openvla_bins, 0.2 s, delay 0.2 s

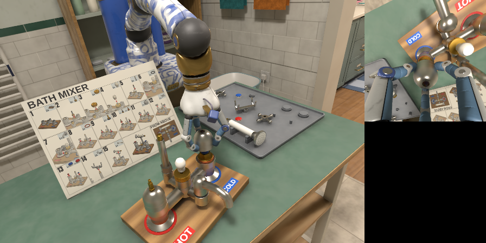R 54 48 592, 14 85 50, -95 -2 30, 42, tips 0 -28 146, 26 15 146, -25 15 146. Base. Camera 498, -13 -84 -52

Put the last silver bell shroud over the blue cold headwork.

129 131 130 126 128 128 49 128 128 128 128 128 128 127 127 128 128 128 128
